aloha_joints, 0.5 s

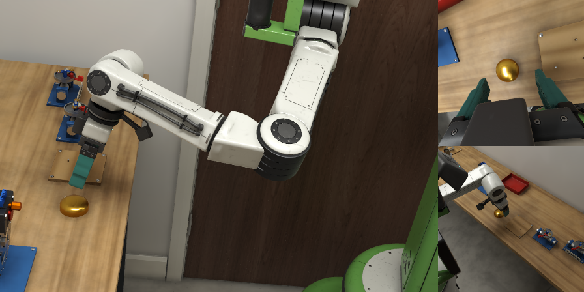R joints -92 73 81 103 -61 -90 -15, 730 328 78, 24 21 -95, 16 -97 -17, 83. Torso joints 371. Camera 340 1433 936, 9 -83 -55, -97 -19 12
[-1.601, 1.268, 1.419, 1.804, -1.060, -1.566, -0.265, 0.88, 0.371]

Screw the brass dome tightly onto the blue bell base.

[-1.632, 1.231, 1.432, 1.788, -1.019, -1.543, -0.300, 0.88, 0.371]
